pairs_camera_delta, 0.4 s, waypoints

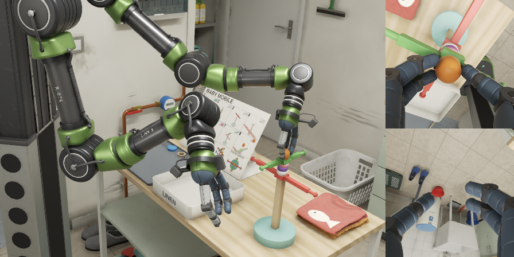R 59 190 1036, 29 93 20, 31 -29 90, 38, tips 0 -28 145, 12 27 147, -12 27 146. L 290 72 1454, -3 91 41, -50 34 -80, 27, tips 0 23 145, 12 -21 146, -12 -23 147. Base. Camera 964, 3 -92 -40

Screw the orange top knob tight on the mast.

R: position x=-1 y=-1 z=+0 rotation rx=-0.1 ry=+0.0 rz=+0.0 grip=-1 thumb thumb_x=+0 thumb_y=+0 thumb_z=+0 index index_x=+0 index_y=-1 index_z=+0 middle middle_x=+0 middle_y=+0 middle_z=+0 | L: position x=+0 y=-1 z=+1 rotation rx=+1.9 ry=-55.6 rz=-24.6 grip=+5 thumb thumb_x=+0 thumb_y=+2 thumb_z=+0 index index_x=+0 index_y=-2 index_z=+0 middle middle_x=+0 middle_y=-2 middle_z=+0 | base forward=+0 left=+0 turn_left=+0.0
